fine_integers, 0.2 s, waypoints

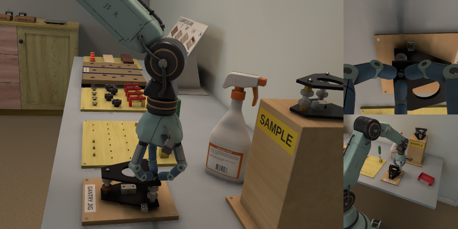R 454 -243 72, -1 0 -100, -74 67 0, 14, tips 0 -15 133, 13 7 133, -13 8 133. Base. Camera 204 -803 440, 41 84 -34, 91 -40 10
45377,-24284,7249,12717,-28672,-40,1395,0,-1486,13291,1286,721,13265,-1322,774,13278,0,0,0

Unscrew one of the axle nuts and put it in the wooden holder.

45377,-24284,7049,12704,-28677,-40,1421,0,-1505,13295,1296,745,13235,-1313,787,13244,5,20,-1
